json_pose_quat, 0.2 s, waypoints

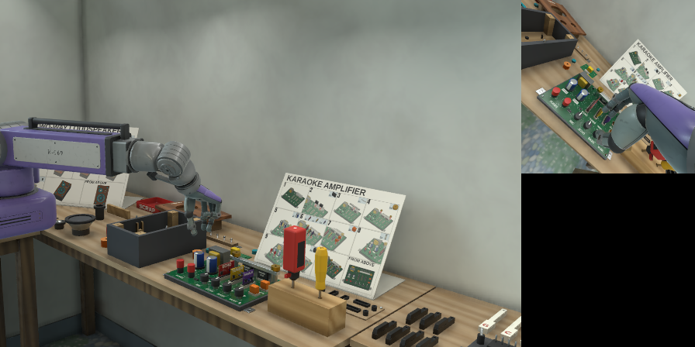R 368 -425 192, 0 -1 -100, 99 15 0, 33, tips 15 24 122, 24 72 123, 6 72 123, -9 31 78, -18 32 70. Base. Camera -577 -1536 646, 71 67 -21, 69 -72 3
{"arm": {"position": [0.368, -0.425, 0.192], "rotation": [0.006, 0.650, 0.760, -0.003], "gripper": 0.033, "thumb": [0.015, 0.024, 0.122], "index": [0.024, 0.072, 0.123], "middle": [0.006, 0.072, 0.123], "ring": [-0.009, 0.031, 0.078], "little": [-0.018, 0.032, 0.070]}, "base": [0.000, 0.000, 0.000]}

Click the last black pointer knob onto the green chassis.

{"arm": {"position": [0.353, -0.421, 0.195], "rotation": [0.002, 0.657, 0.754, 0.001], "index": [0.024, 0.072, 0.124]}}
